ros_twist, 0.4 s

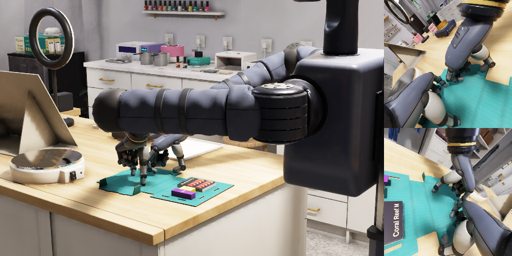R 593 -73 4, 4 4 -100, 66 75 5, 28, tips 16 17 107, 16 76 108, 6 43 75, -10 40 66, -21 39 60. L 618 11 16, 1 -1 -100, -86 52 -1, 54, tips 14 1 124, 13 -91 126, 6 -45 63, -10 -43 56, -22 -42 50. Base. Camera -500 1237 538, 59 -78 -23, -80 -60 -2

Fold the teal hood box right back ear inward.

right_twist: {linear: {x: -0.026, y: -0.006, z: 0.054}, angular: {x: -0.02, y: 0.01, z: -0.02}}
right_gripper: {position: 0.028}
right_thumb: {thumb_x: -0.001, thumb_y: 0.004, thumb_z: 0.001}
right_index: {index_x: 0.000, index_y: 0.000, index_z: 0.000}
right_middle: {middle_x: 0.000, middle_y: 0.000, middle_z: 0.000}
right_ring: {ring_x: 0.000, ring_y: 0.000, ring_z: 0.000}
right_little: {little_x: 0.000, little_y: 0.000, little_z: 0.000}
left_twist: {linear: {x: 0.000, y: 0.000, z: 0.000}, angular: {x: 0.00, y: 0.00, z: 0.00}}
left_gripper: {position: 0.039}
left_thumb: {thumb_x: 0.000, thumb_y: 0.000, thumb_z: 0.000}
left_index: {index_x: 0.000, index_y: 0.000, index_z: 0.000}
left_middle: {middle_x: 0.000, middle_y: 0.000, middle_z: 0.000}
left_ring: {ring_x: 0.000, ring_y: 0.000, ring_z: 0.000}
left_little: {little_x: 0.000, little_y: 0.000, little_z: 0.000}
cmd_vel: {linear: {x: 0.000, y: 0.000}, angular: {z: 0.000}}
